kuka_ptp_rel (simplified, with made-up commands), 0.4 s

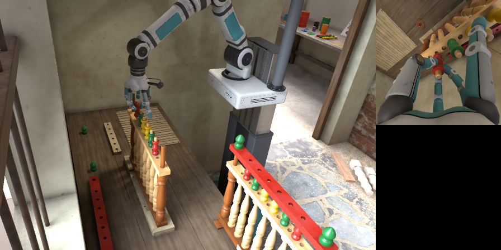R joints -12 27 97 0 54 12, 610 120 375, 3 0 -100, 100 1 3, 15, tips 0 -15 145, 95 -31 143, 9 13 146, -9 13 146, -89 -29 145. Torso joints 866. Base. Camera 890 1251 1004, -36 -77 -52, -92 38 7

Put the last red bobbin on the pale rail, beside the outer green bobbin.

PTP_REL {A1 0.08, A2 0.01, A3 0.33, A4 0.00, A5 -0.34, A6 -0.08}
GRIP(0.1)
